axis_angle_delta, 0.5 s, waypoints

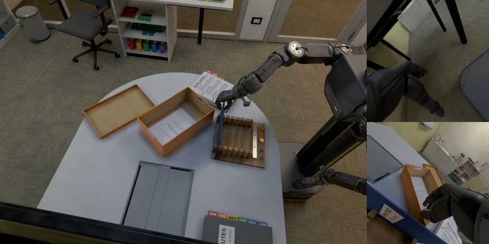R 677 59 1034, 0 0 -100, 98 -18 0, 10, tips 12 28 104, 18 51 105, 3 51 105, -10 51 102, -23 52 91. L 106 247 501, 0 -1 -100, -100 0 0, 81, tips 13 10 103, 18 -89 104, 3 -90 105, -11 -90 102, -24 -88 86. Base. Camera 876 759 1914, 0 -57 -82, -100 -1 1

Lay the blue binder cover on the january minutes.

right position: 0.1 -0.6 -0.2; rotation: 0.94 0.34 0.00 0.4; gripper: 1.0; thumb: 0.0 0.0 0.0; index: 0.0 0.0 0.0; middle: 0.0 0.0 -0.1; ring: 0.0 0.1 0.0; little: 0.0 0.0 0.0
left position: 0.1 -0.3 0.1; rotation: 0.94 0.34 0.09 0.4
base: -0.5 1.2 0.9
